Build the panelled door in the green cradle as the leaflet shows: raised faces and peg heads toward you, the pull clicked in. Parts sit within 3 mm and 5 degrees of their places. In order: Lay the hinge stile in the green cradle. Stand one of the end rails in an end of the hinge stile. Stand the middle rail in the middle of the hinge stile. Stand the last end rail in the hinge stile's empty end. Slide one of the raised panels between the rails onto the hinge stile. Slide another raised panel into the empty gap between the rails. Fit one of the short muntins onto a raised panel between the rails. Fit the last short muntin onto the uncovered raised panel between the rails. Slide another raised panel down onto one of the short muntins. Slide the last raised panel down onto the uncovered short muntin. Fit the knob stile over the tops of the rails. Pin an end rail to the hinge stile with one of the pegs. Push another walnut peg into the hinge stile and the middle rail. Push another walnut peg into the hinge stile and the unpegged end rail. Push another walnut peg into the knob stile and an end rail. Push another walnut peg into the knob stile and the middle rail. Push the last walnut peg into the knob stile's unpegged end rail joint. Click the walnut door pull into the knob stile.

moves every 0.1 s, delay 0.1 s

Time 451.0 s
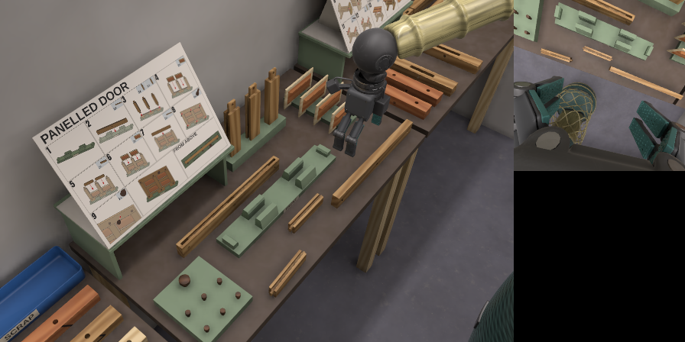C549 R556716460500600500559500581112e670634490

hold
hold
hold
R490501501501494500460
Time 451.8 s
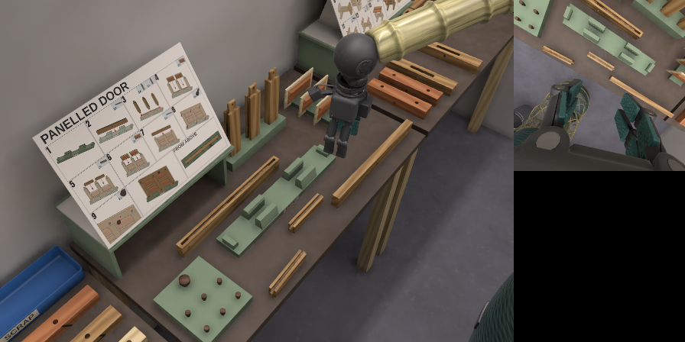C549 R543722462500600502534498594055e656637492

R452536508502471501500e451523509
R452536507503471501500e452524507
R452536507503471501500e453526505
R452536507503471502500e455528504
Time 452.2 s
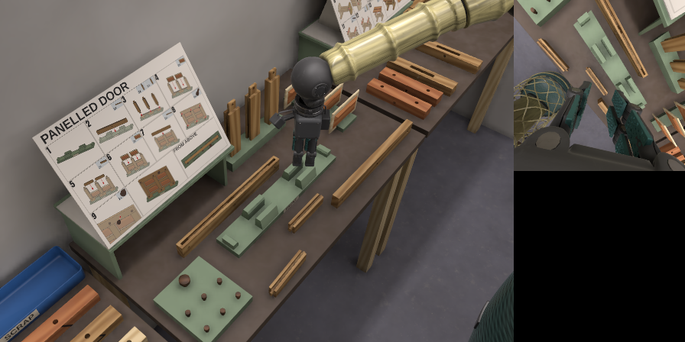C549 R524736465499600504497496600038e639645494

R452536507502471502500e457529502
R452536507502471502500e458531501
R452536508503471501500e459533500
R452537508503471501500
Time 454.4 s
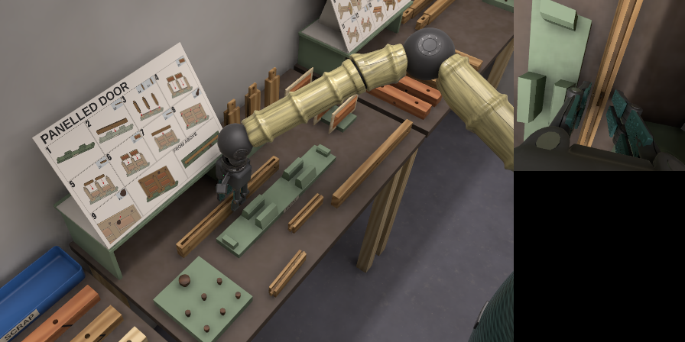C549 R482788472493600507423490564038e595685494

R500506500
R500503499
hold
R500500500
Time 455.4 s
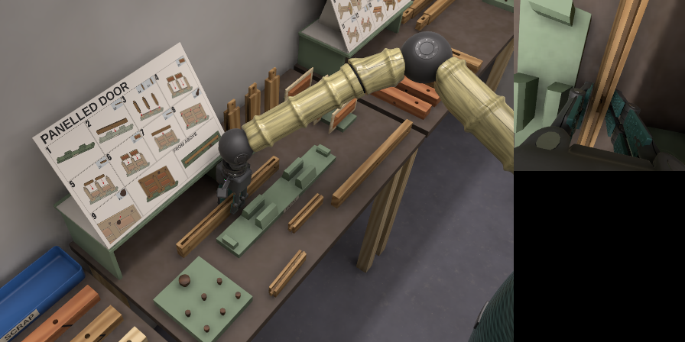C549 R482791472492599506423489563024e595687494

hold
hold
R502492499
R504478498
R511465500500500499500e515482504
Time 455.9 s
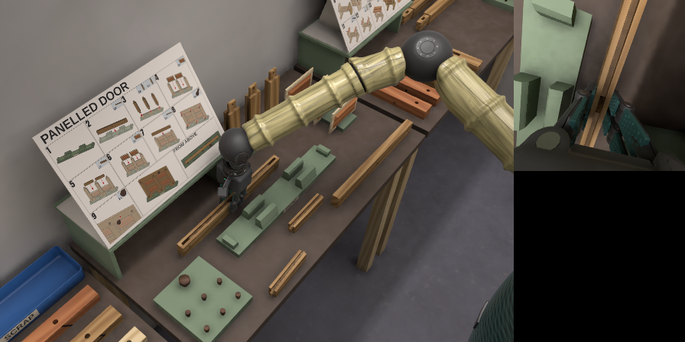C549 R483788472492599506423489563022e596684494

R522460503499500498500e523481509
R535466508498500498500e535480515
R548474514497500497500e544483520
R556483516496500495500e549490523
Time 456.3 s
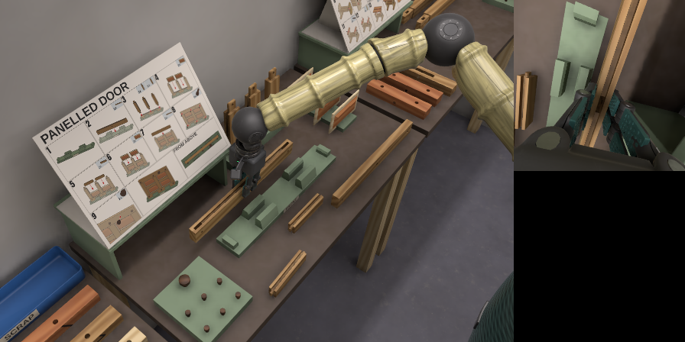C549 R494774475493600505423492563022e606677498

R556490516496501495500e548495522
R544500513497501496500
R524512507498500497500
R508515502
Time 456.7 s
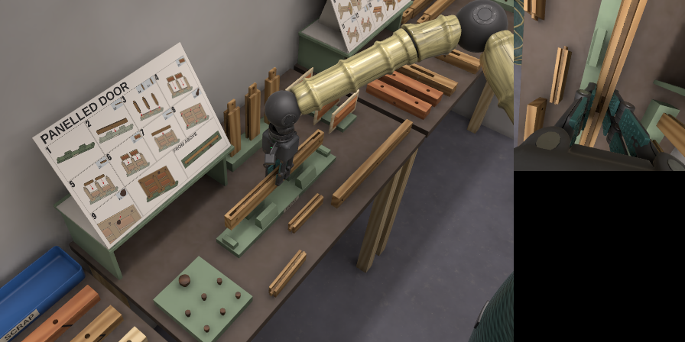C549 R515773481499600500423499564022e626675507

R503510501
R502503501
hold
R500499499
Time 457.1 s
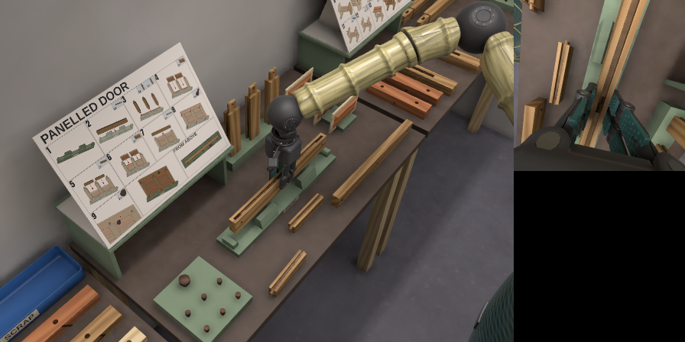C549 R516776481500600500423500564022e626676508

R499499498
hold
hold
hold
R500505500
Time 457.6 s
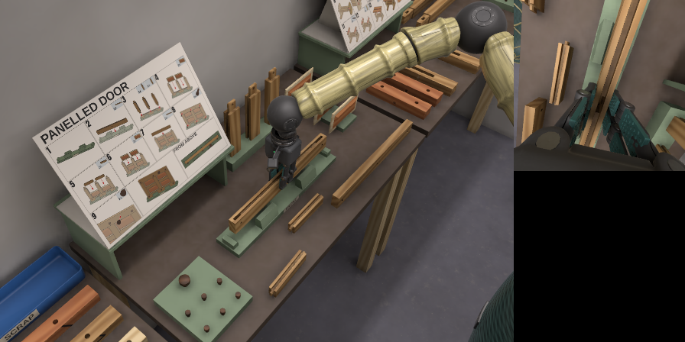C549 R516776481500600500423500564022e626676508

R500510500
R500513500
R500513500e498509503
R500513499
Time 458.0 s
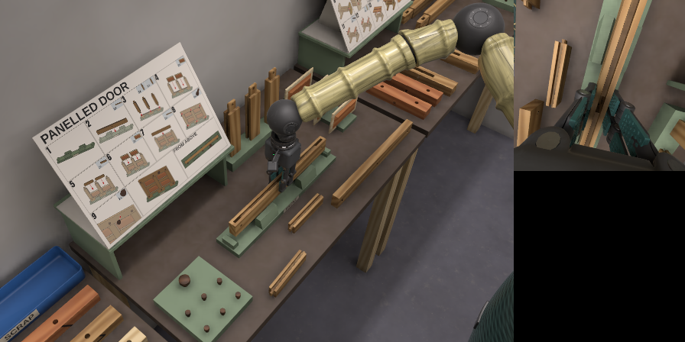C549 R516780481500600500423500564022e625677508

R500513499
R500511499
R500507499
R500504499501500500500
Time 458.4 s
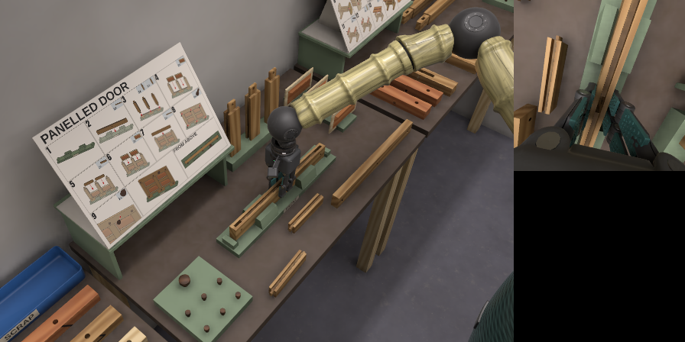C549 R516786482500600500423500564022e623680508

hold
hold
hold
hold
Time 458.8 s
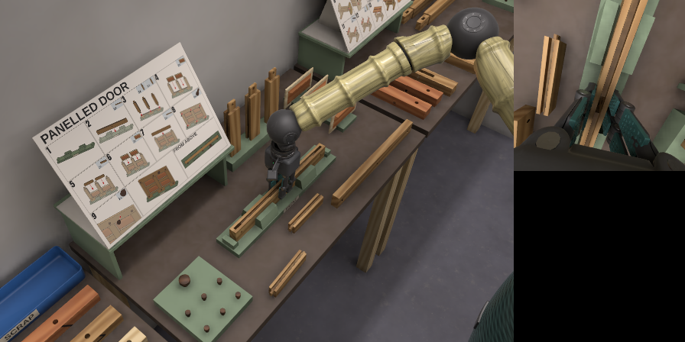C549 R516787481500600501423499564022e623680508

R500501499499500501524
hold
hold
hold
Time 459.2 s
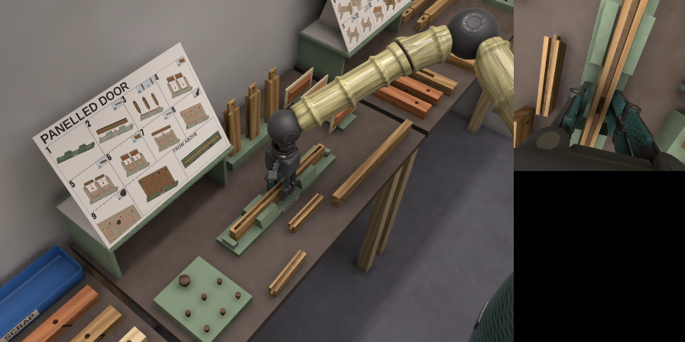C549 R516787481499600500423499564045e623680508

R500499500
hold
R500491500
R500477500
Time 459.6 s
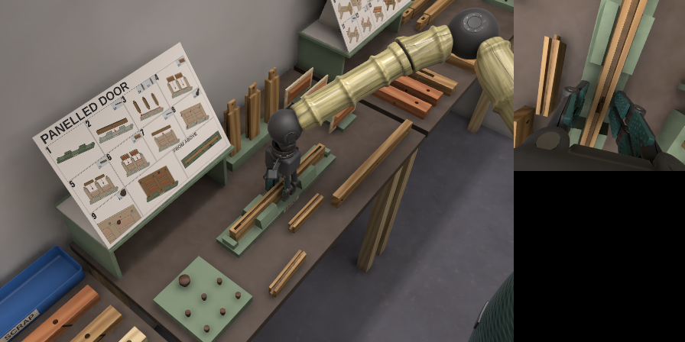C549 R516786481499600500423499564046e624680509

R499461504e509486498
R499450512501500499500e513483498
R498448525e514485499
R497454538
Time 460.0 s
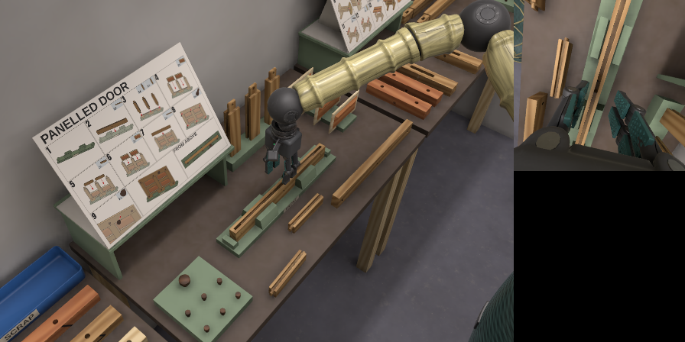C549 R515766487499600501423499564046e629673508

R496461547
R496465551
R496466552500500500500e505501502
R496466552e502503502
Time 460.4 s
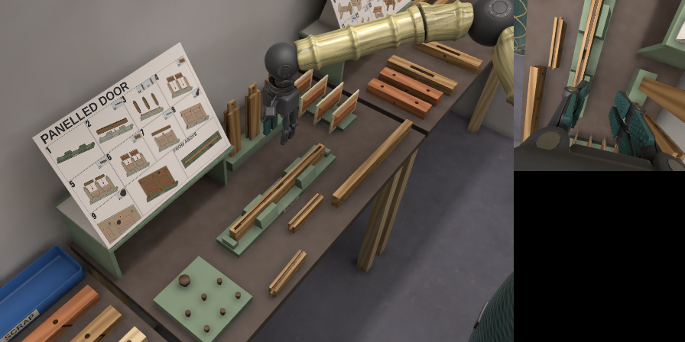C549 R514752506500600500423500564046e632671508

R497467553
R496467552
R495466552
R496466552e484501495
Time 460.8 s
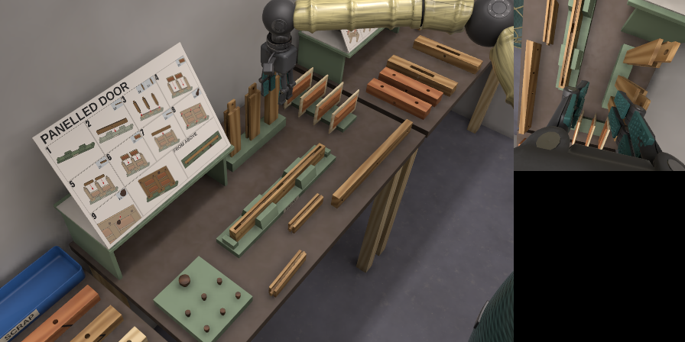C549 R512735532499600500423500564046e630671507

R496474551e481507496
R496488549500500500500
R497504538
R498517518
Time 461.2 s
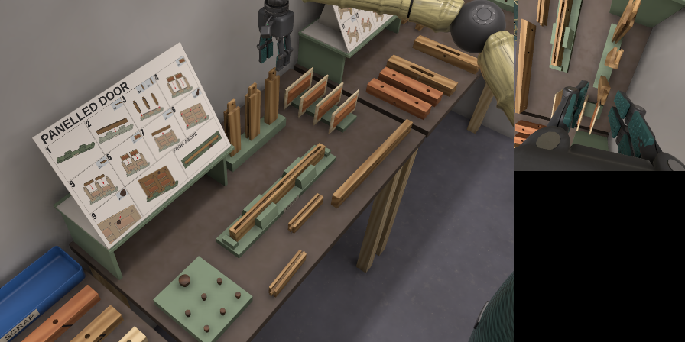C549 R511728551499600498423501564046e624674506

R499518505
R500510500
R499503499
R499501499501500500500
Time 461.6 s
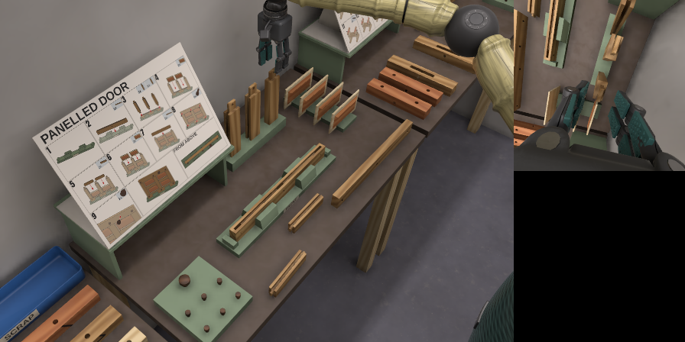C549 R510734554500600499423500564046e622677506

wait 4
R500499499
R501499499
hold
R500499499
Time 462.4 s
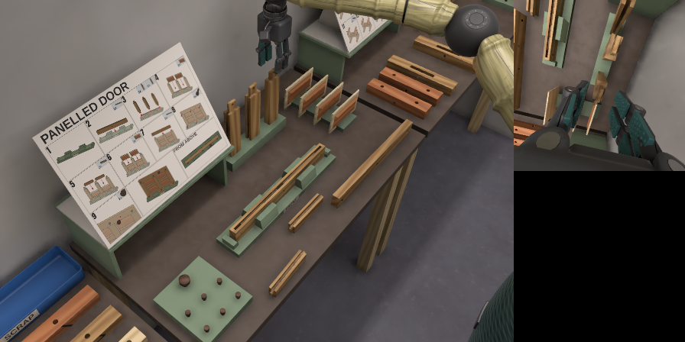C549 R510734553500600500423500564046e622677506

hold
hold
R499509499
R498519500
R499525500
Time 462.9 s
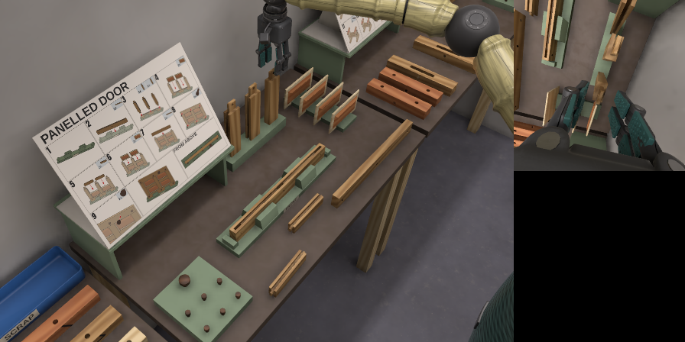C549 R510738553500600500423500564046e622678507

R500526500e501512506
R501526499e501514507
R500524499
R499518499500500500500
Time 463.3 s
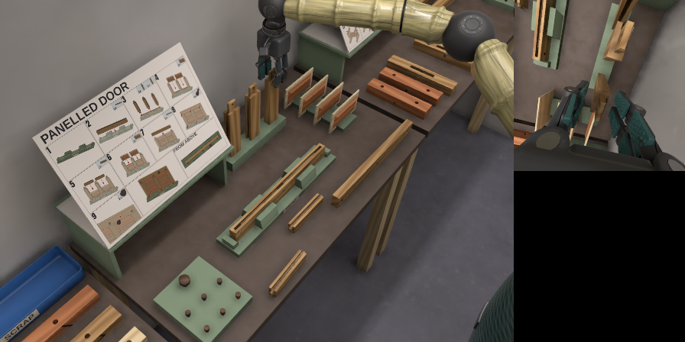C549 R510748554500600500423500564046e622682509

R500512499
R500506499
R500503499
hold
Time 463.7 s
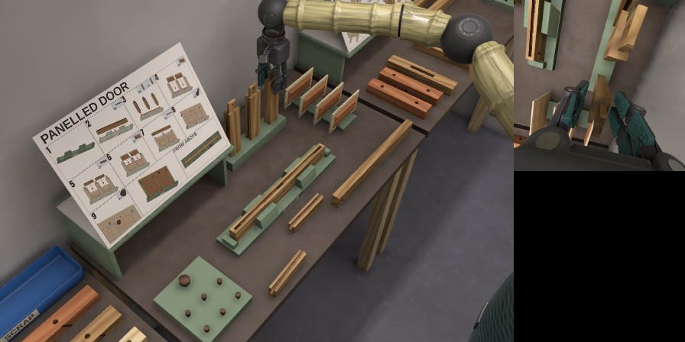C549 R510753553500600500423500564046e622685509

hold
hold
R500499500500500500460
R500500500500500500460
R500500499500500500460
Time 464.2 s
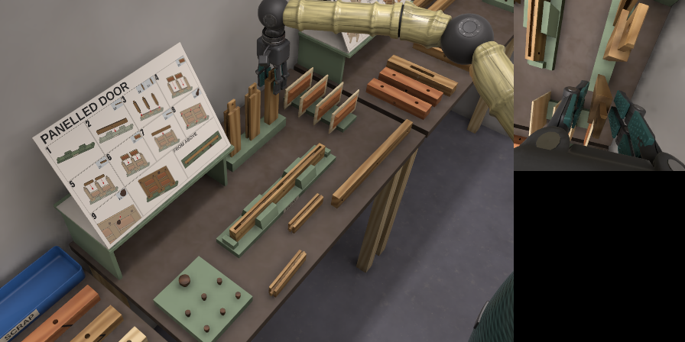C549 R510753554500600500423500564040e622685509

R500499499500500500470
hold
hold
R500492499
R500478499
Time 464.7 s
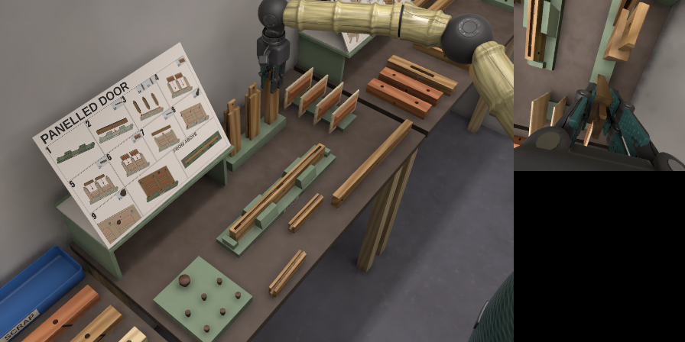C549 R510753553500600499423500564022e622684509

R500465499
R500458499e498486494
R499456499e497487493
R500456499e496485492
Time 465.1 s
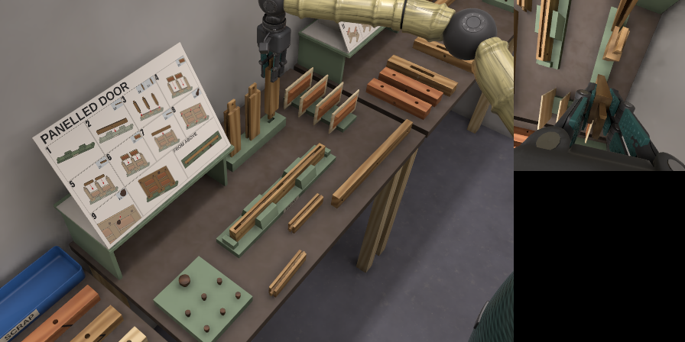C549 R510738553500600500423500564022e621678507

R500456499e495485491
R500455499e493484490
R500456499e491485489
R500456500e490486489
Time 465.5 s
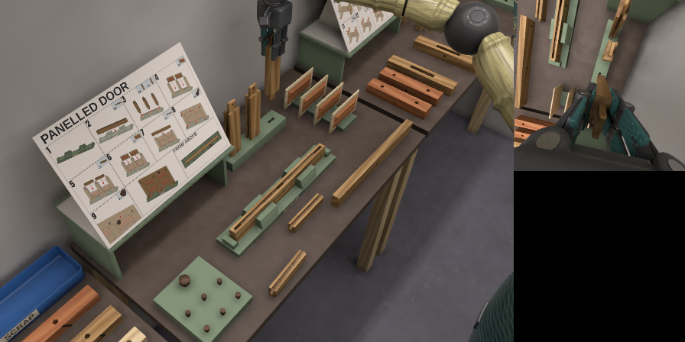C549 R510719553500600499423500564022e619672503

R500456498e489486488
R499457494e489486487
R499462484e496484490
R498470470
